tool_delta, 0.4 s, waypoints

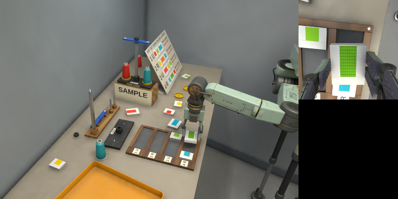R 213 781 943, 1 100 0, 98 -1 -21, 54. Base. Camera 859, 1 54 84, 100 -3 0

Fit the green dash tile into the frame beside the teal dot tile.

R477497536501500512491 B500500500
